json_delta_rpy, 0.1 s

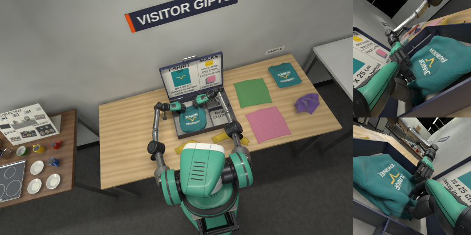R 680 -103 841, 3 31 -95, 2 95 31, 23, tips 15 28 124, 21 66 126, 4 66 125, -13 66 121, -28 68 109. L 674 37 844, 4 -31 -95, 0 95 -31, 24, tips 15 -27 124, 21 -66 125, 4 -66 125, -12 -66 121, -28 -69 109. Base. Camera -155 25 2270, 48 4 -87, -21 -97 -16

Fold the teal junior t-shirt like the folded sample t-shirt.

{"right": {"position": {"x": -0.7, "y": -2.1, "z": 7.9}, "rotation": {"roll": -0.8, "pitch": 0.1, "yaw": 0.0}, "grip": 0.47, "thumb": {"thumb_x": 0.0, "thumb_y": -3.1, "thumb_z": 0.0}, "index": {"index_x": 0.0, "index_y": 3.0, "index_z": 0.0}, "middle": {"middle_x": 0.0, "middle_y": 2.5, "middle_z": 0.0}, "ring": {"ring_x": 0.0, "ring_y": 2.9, "ring_z": 0.0}, "little": {"little_x": 0.0, "little_y": 2.5, "little_z": 0.0}}, "left": {"position": {"x": -0.8, "y": 2.1, "z": 8.0}, "rotation": {"roll": 0.7, "pitch": 0.0, "yaw": 0.0}, "grip": 0.47, "thumb": {"thumb_x": 0.0, "thumb_y": 2.8, "thumb_z": 0.0}, "index": {"index_x": 0.0, "index_y": -2.6, "index_z": 0.0}, "middle": {"middle_x": 0.0, "middle_y": -2.5, "middle_z": 0.0}, "ring": {"ring_x": 0.0, "ring_y": -2.5, "ring_z": 0.0}, "little": {"little_x": 0.0, "little_y": -3.1, "little_z": 0.0}}}
